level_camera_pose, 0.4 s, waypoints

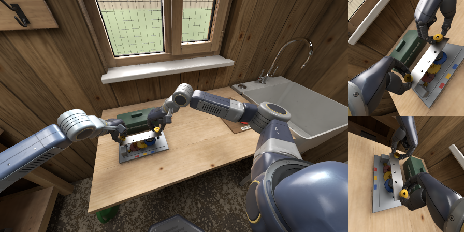R -80 457 388, 0 100 0, -96 0 28, 18, tips 15 31 124, 24 65 125, 5 63 124, -10 41 56, -22 41 52. L -240 457 336, 0 100 0, -9 0 -100, 18, tips 13 -29 124, 24 -62 126, 6 -61 124, -10 -41 58, -21 -40 52. Base. Head -18 43. Camera 544, 0 69 72, 100 0 0
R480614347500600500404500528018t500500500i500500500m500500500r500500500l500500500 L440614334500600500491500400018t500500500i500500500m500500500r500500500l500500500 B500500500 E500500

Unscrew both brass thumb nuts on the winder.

R480614347500600500412500453003t502522492i498488496m500491497r500502499l500501499 L441614334500600500565500424003t508473490i497515495m500510496r499498498l500499499
